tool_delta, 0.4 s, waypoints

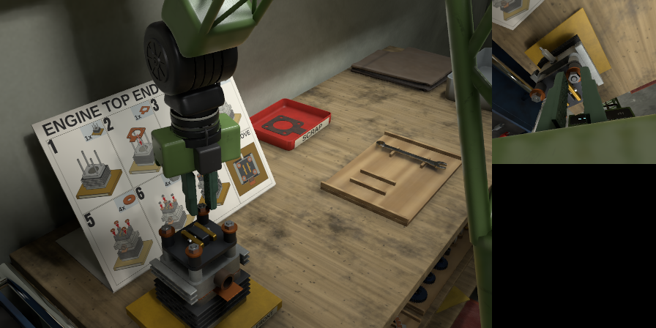R -70 443 569, 0 100 0, 88 0 48, 19. Base. Camera 614, -1 54 84, 100 1 0

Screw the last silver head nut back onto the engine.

R500500499500500425500 B500500500
